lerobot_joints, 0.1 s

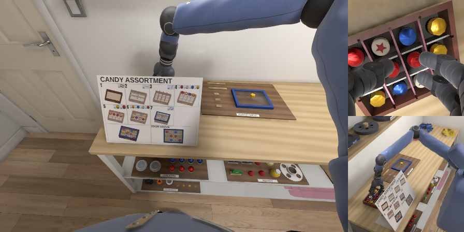R joints 107 13 -104 98 -65 12 106, 749 151 73, 7 21 -98, 30 93 22, 32, tips 0 -28 177, 15 27 178, -15 27 179. Torso joints 521. Base. Camera 135 6 554, 66 8 -75, 11 -99 0
{"j1.pos": 107.4, "j2.pos": 13.2, "j3.pos": -104.5, "j4.pos": 98.5, "j5.pos": -64.7, "j6.pos": 11.9, "j7.pos": 105.8, "grip.pos": 21, "thumb_x.pos": 0.0, "thumb_y.pos": -28.0, "thumb_z.pos": 177.1, "index_x.pos": 15.2, "index_y.pos": 27.1, "index_z.pos": 178.3, "middle_x.pos": -15.2, "middle_y.pos": 26.7, "middle_z.pos": 178.6, "t1.pos": 520.6, "forward.pos": 0.0, "left.pos": 0.0, "turn_left.pos": 0.0}

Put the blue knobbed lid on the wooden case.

{"j1.pos": 107.9, "j2.pos": 13.2, "j3.pos": -104.0, "j4.pos": 98.6, "j5.pos": -65.0, "j6.pos": 12.2, "j7.pos": 105.8, "grip.pos": 21, "thumb_x.pos": 0.0, "thumb_y.pos": -28.1, "thumb_z.pos": 177.0, "index_x.pos": 15.2, "index_y.pos": 27.2, "index_z.pos": 178.2, "middle_x.pos": -15.2, "middle_y.pos": 26.8, "middle_z.pos": 178.6, "t1.pos": 520.7, "forward.pos": 0.0, "left.pos": 0.0, "turn_left.pos": 0.0}
